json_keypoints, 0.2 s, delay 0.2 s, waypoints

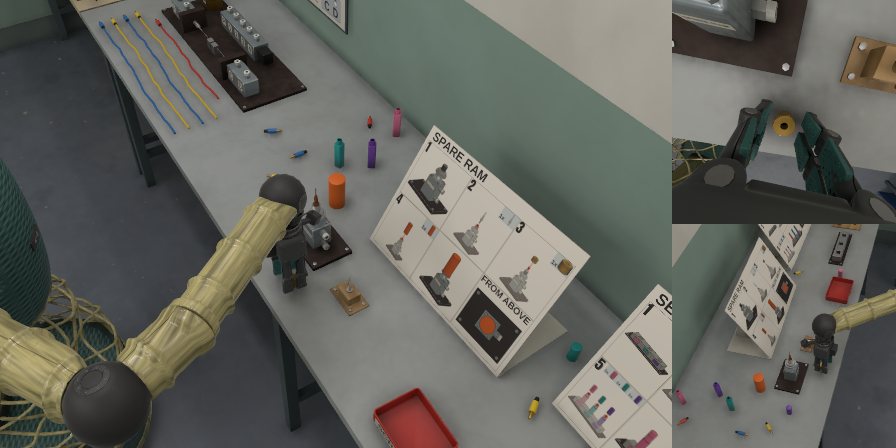R 735 -164 32, 0 0 -100, 28 -96 0, 42. Base. Camera 702 -1033 1130, 10 67 -74, 99 -15 0
{"arm": {"points": [735.2, -164.3, 152.2, 726.4, -134.2, 32.4, 743.8, -193.5, 32.1]}, "base": [0.0, 0.0, 0.000]}

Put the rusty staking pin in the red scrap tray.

{"arm": {"points": [741.4, -157.0, 235.7, 732.5, -126.9, 115.8, 750.1, -186.1, 115.5]}, "base": [0.2, 0.0, -0.001]}
